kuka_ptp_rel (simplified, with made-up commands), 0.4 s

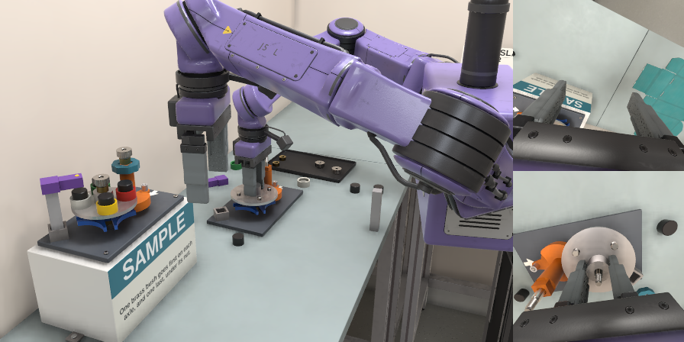R joints 110 37 64 104 -52 -88 102, 488 -133 78, 0 0 -100, 26 97 0, 33. L joints 157 59 45 97 -13 -129 75, 451 351 324, 0 0 -100, 0 100 0, 94. Torso joints 687. Base. Camera 239 1045 653, 18 -90 -41, -98 -20 -1

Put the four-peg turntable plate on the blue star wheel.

R: PTP_REL {A1 -0.13, A2 -0.14, A3 -0.04, A4 -0.23, A5 -0.08, A6 0.19, A7 -0.14}
R: GRIP(42.6)
L: PTP_REL {A1 -0.06, A2 -0.07, A3 0.02, A4 -0.07, A5 0.01, A6 0.02, A7 -0.03}
